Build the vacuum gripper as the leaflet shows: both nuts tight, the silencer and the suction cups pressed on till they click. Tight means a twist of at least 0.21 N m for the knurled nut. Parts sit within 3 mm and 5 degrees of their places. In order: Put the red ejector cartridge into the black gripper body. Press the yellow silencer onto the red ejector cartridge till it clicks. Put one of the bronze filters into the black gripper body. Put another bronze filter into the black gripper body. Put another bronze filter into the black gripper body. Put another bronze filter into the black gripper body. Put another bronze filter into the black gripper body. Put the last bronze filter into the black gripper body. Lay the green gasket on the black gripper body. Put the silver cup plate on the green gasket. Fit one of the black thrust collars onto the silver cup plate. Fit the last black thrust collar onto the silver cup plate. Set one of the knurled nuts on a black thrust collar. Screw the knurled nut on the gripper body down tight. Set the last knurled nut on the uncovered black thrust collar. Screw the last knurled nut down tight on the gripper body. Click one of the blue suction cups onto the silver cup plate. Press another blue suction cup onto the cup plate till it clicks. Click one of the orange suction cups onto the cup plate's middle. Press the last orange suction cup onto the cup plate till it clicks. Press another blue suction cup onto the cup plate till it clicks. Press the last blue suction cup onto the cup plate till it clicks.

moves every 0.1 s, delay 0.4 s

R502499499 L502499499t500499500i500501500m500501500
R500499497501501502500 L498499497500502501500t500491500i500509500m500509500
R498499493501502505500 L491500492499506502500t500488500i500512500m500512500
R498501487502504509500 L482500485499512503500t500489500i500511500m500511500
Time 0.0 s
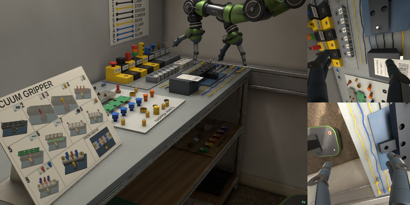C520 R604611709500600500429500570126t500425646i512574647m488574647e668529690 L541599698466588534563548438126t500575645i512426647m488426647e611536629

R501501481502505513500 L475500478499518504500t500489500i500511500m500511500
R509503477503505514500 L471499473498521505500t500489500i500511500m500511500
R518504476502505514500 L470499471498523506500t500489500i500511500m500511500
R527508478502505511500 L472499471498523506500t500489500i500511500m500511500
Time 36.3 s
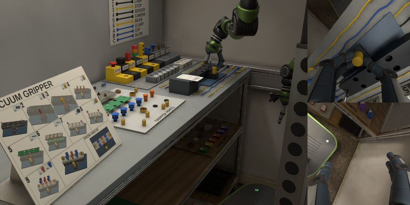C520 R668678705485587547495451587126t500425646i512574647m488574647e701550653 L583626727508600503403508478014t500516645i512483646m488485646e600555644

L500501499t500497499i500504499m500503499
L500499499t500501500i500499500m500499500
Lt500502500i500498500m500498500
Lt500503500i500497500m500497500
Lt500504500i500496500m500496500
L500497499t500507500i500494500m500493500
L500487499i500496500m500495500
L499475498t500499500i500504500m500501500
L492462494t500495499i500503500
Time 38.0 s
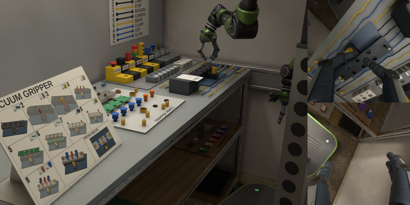C520 R668678705485587547495451587126t500425646i512574647m488574647e701550653 L572609720508600503403508478018t500517644i512481646m488482646e598557638

L443500465
L443500465
L443500465
L442500464500500502500
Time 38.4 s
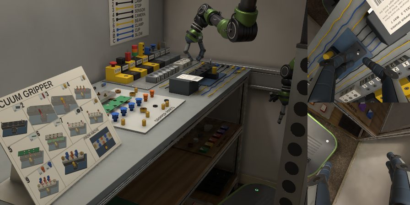C520 R668678705485587547495451587126t500425646i512574647m488574647e701550653 L553609708508600502403508478019t500518645i512482647m488482646e595559631

L442499465
L443499465
L443499465
L443500465
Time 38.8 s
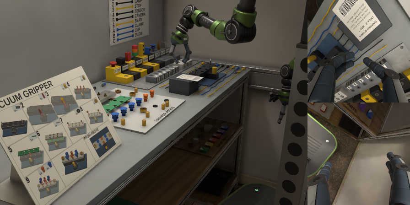C520 R668678705485587547495451587126t500425646i512574647m488574647e701550653 L533609697508600502403508478020t500519645i512482647m488482646e592559627

L442500465
L442499465499500502500
L443501465
L445509467
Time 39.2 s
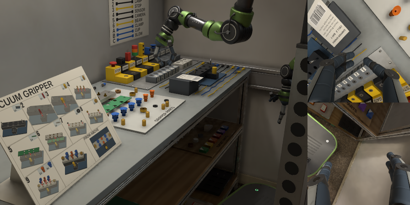C520 R668678705485587547495451587126t500425646i512574647m488574647e701550653 L514609685507600502403507478020t500519645i512482647m488482646e588559626

L449519469
L459535475
L470546481
L483547489
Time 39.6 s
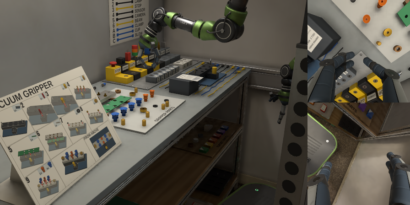C520 R668678705485587547495451587126t500425646i512574647m488574647e701550653 L495609673506600502403506478020t500519645i512482647m488482646e580557627

L493538494
L499523498
hold
L502503500
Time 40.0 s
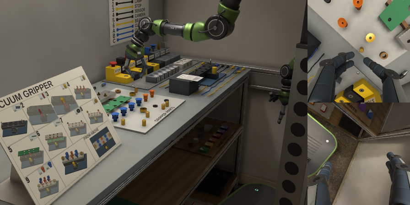C520 R668678705485587547495451587126t500425646i512574647m488574647e701550653 L481621665506600501403506478020t500519645i512482647m488482646e571555627

hold
L501500500
hold
hold
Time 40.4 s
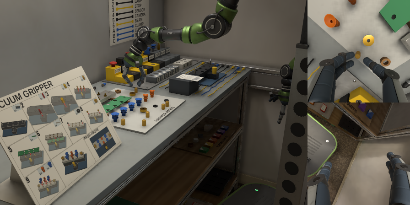C520 R668678705485587547495451587126t500425646i512574647m488574647e701550653 L480629664506600501403506478020t500519645i512482647m488482646e568553628

hold
hold
L502498500
hold
hold
L501499500
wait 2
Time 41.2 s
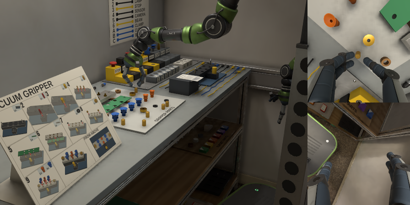C520 R668678705485587547495451587126t500425646i512574647m488574647e701550653 L480629664505600501403506478020t500519645i512482647m488482646e569554628

L501504500
L502509499
L502512499
L502512499
L501509499
L501506499
L501503499
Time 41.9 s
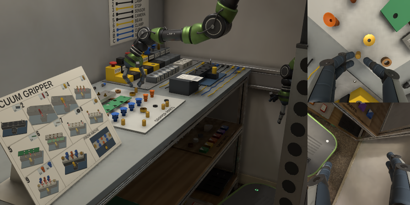C520 R668678705485587547495451587126t500425646i512574647m488574647e701550653 L480630664505600501403506478020t500519645i512482647m488482646e568553628

hold
hold
L501499500t500496500i500505500m500504500
Li500506500m500505500
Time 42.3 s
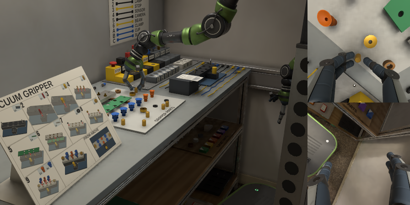C520 R668678705485587547495451587126t500425646i512574647m488574647e701550653 L480634664506600501403506478020t500519645i512482647m488482646e568553629

Lt500496500
Lt500496500i500506499m500505500
Lt500496500i500506500m500505500
Lt500496500m500505500
Lt500501500i500500499m500505500
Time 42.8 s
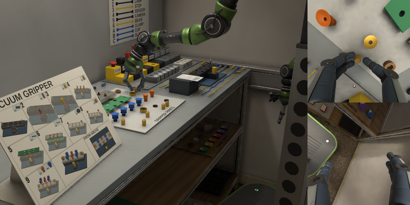C520 R668678705485587547495451587126t500425646i512574647m488574647e701550653 L480634664505600501403506478015t500517645i512485647m488484647e567553629

Lt500497499i500502499m500502499
Lt500494498i500504498m500504498
Lt500491497i500505498
Lt500494497i500504498
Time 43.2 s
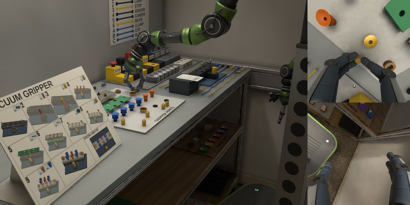C520 R668678705485587547495451587126t500425646i512574647m488574647e701550653 L480634664505600501403506478007t500514646i512490647m488489647e567553629

Lt500494498i500505498m500505498
hold
L501492500
L501480500t500494498
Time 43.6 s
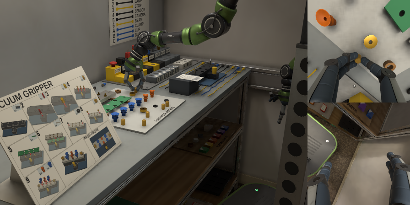C520 R668678705485587547495451587126t500425646i512574647m488574647e701550653 L480634664505600501403506478005t500513645i512490646m488490647e567553629

L502463501500501500500m500506498
L505447503500504500500i500506498
L512440509500506500500
L523442518500507500500t500493497m500506497
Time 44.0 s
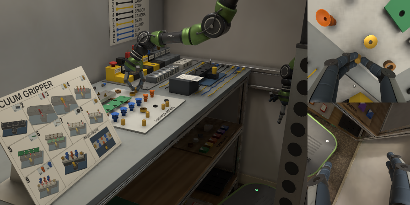C520 R668678705485587547495451587126t500425646i512574647m488574647e701550653 L480634664505600501403506478005t500512645i512490646m488489647e568553629

L534453529500508500500t500492497i500506498m500507497
L544468538500508499500
L550482544500508499500
L553492547500508499500
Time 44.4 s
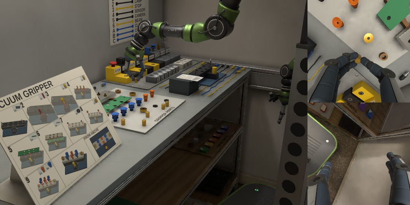C520 R668678705485587548495451587126t500425646i512574647m488574647e701550653 L481619665505600501402505481005t500512645i512491646m488490647e571555627

L554497548500508499500
L554499547500508500500
L554500547500508500500
L553499547500508500500
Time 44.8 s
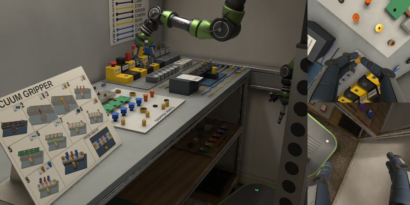C520 R668678705485587548495451587126t500425646i512574647m488574647e701550653 L494607677505600501401505490004t500512645i512491646m488490646e578557628

L553499547500508499500
L553499547501508499500
L554499547501508499500
L554500547501508499500
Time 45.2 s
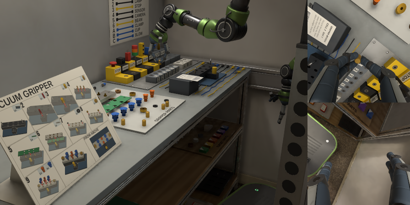C520 R668678705485587547495451587126t500425646i512574647m488574647e701550653 L511606693505600500400505499004t500512645i512491646m488490646e584558630

L554499547500507499500
L553499547500507499500
L553499547500508500500
L553499547501508500500
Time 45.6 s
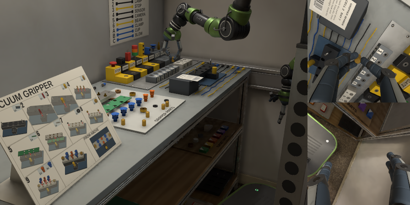C520 R668678705485587547495451587126t500425646i512574647m488574647e701550653 L528606709505600499401505509004t500512645i512491646m488490646e587557634

L553501547501508500500
L553503547501508499500
L550512544500507499500
L545526539500506500500
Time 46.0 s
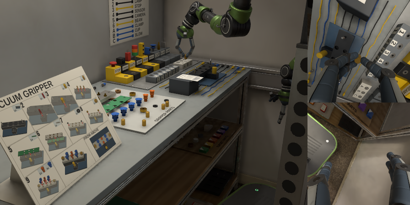C520 R668678705485587547495451587126t500425646i512574647m488574647e701550653 L546606725505600498402506517004t500512645i512491646m488490646e590555642

L534535528
L521537517501502500500
L509528507
L503517501
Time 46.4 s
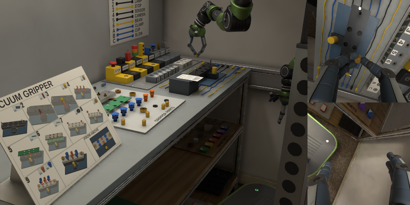C520 R668678705485587547495451587126t500425646i512574647m488574647e701550653 L563608742505600498404506526004t500512645i512491646m488490646e593551653

hold
hold
hold
hold
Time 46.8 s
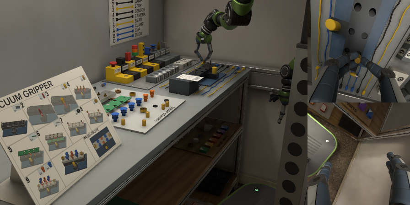C520 R668678705485587547495451587126t500425646i512574647m488574647e701550653 L572619750505600498405505529004t500512645i512491646m488490646e596546661

hold
hold
hold
L500499498
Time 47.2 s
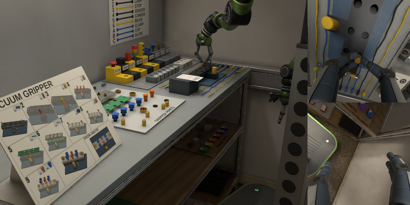C520 R668678705485587547495451587126t500425646i512574647m488574647e701550653 L572621750505600498405505529004t500512645i512491646m488490646e596546662

L499499498
hold
hold
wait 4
L500500498500500499500
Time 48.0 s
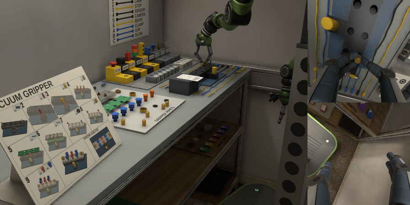C520 R668678705485587547495451587126t500425646i512574647m488574647e701550653 L572621750505600498405505529004t500512645i512491646m488490646e595546661

L500502497499500498500
L500504497
L500504498499500498500
L501505498
L501504499
L501505499
L500504499
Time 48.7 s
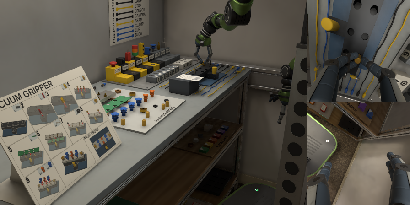C520 R668678705485587547495451587126t500425646i512574647m488574647e701550653 L572622749507600497405507529004t500512645i512491646m488490646e595546662

L500504499
hold
hold
hold
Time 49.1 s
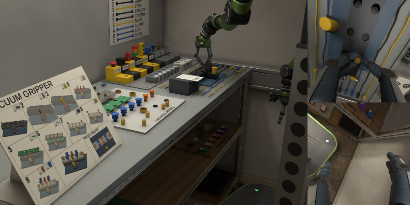C520 R668678705485587547495451587126t500425646i512574647m488574647e701550653 L572624749508600497405508529004t500512645i512491646m488490646e595546662

hold
Lt500496499i500503499m500503499
Lt500499500i500501500m500501500
Lt500502500i500498500m500498500
Lt500503500i500497500m500497500
Lt500504500i500496500m500496500
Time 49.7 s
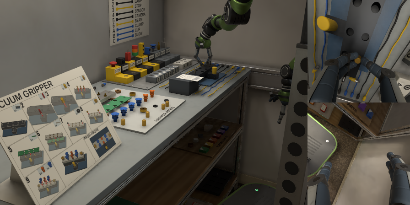C520 R668678705485587547495451587126t500425646i512574647m488574647e701550653 L572625749508600497405508529004t500512645i512491646m488490646e595545663

Li500496500m500496500
hold
Li500497500
Lm500499500
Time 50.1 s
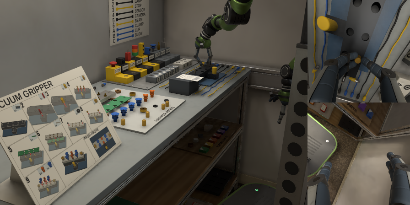C520 R668678705485587547495451587126t500425646i512574647m488574647e701550653 L572625749508600497405508529008t500514646i512489647m488488647e595545663

Lm500499500
hold
hold
L500493498
L501481498
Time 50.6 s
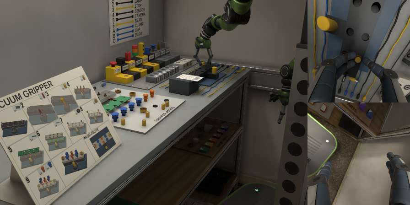C520 R668678705485587547495451587126t500425646i512574647m488574647e701550653 L572625749508600497405508529015t500517646i512485647m488484647e595545663

L498468493500496500500t500502500i500498500m500498500
L495459485500490500500
L488461471500483500500t500502500
L482470457500479501500
L478483446500477501500
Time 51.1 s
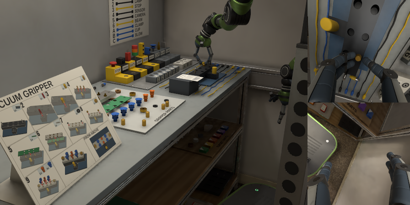C520 R668678705485587547495451587126t500425646i512574647m488574647e701550653 L572622749508600497405508529016t500517646i512484647m488484647e595546662

L476492441500476500500
L475497440500476500500
L474499439499476500500
L475500440499476501500
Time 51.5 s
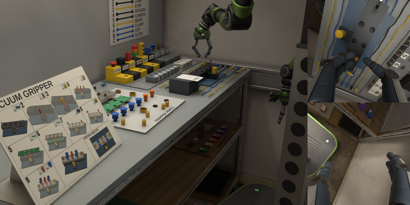C520 R668678705485587547495451587126t500425646i512574647m488574647e701550653 L568610740508600499401508511020t500519646i512482647m488482647e595550654

L475500440499477501500
L476500440499477500500
L475500440499477500500
L475500440499476500500
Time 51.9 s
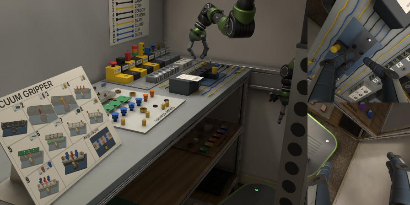C520 R668678705485587547495451587126t500425646i512574647m488574647e701550653 L560609720508600502402508483020t500519646i512482647m488482647e594556640

L475500440499476501500
L476500440499476501500
L476500440499477501500
L476500441499477500500
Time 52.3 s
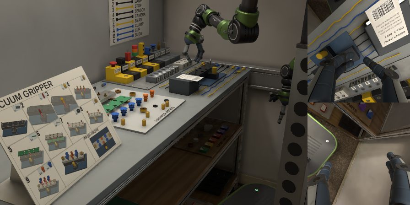C520 R668678705485587547495451587126t500425646i512574647m488574647e701550653 L552609700507600503410508458020t500519646i512482647m488482647e595559627

L476500441499477500500
L476500441499477500500
L475500441499476501500
L475500441499476501500
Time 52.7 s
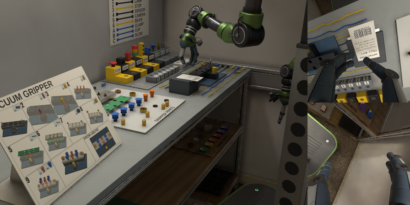C520 R668678705485587547495451587126t500425646i512574647m488574647e701550653 L544609682505600505423507437020t500519646i512482647m488482647e598561617

L475499441499476501500
L476500441499477501500
L476500442499477501500
L477500445499477500500
